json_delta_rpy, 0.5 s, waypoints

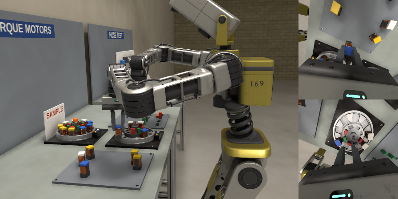R 388 -26 126, 0 0 -100, 67 -74 0, 21. L 429 146 107, 0 0 -100, 97 25 0, 22. Base. Camera 116 1102 422, 19 -96 -21, -98 -19 -2

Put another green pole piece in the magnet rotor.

{"right": {"position": {"x": 19.9, "y": -182.0, "z": -37.1}, "rotation": {"roll": -0.2, "pitch": 0.0, "yaw": -26.1}}, "left": {"position": {"x": -39.2, "y": -131.7, "z": 9.2}, "rotation": {"roll": -0.2, "pitch": 0.2, "yaw": 14.5}, "grip": 0.00}}
